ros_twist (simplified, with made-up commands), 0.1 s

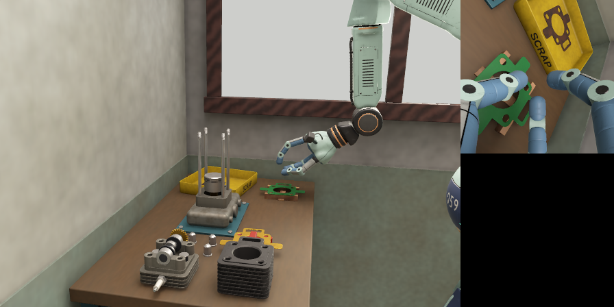R 395 -338 88, 80 -19 -57, 7 -92 39, 23, tips 0 -20 147, 17 10 147, -17 10 147. Base. Camera 520 792 411, 2 -97 -25, -100 -3 1

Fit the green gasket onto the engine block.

twist: {linear: {x: -0.191, y: 0.037, z: -0.059}, angular: {x: -0.11, y: -0.40, z: 0.14}}
gripper: {position: 0.023}
thumb: {thumb_x: 0.000, thumb_y: 0.000, thumb_z: 0.000}
index: {index_x: 0.000, index_y: 0.000, index_z: 0.000}
middle: {middle_x: 0.000, middle_y: 0.000, middle_z: 0.000}
cmd_vel: {linear: {x: 0.000, y: 0.000}, angular: {z: 0.00}}
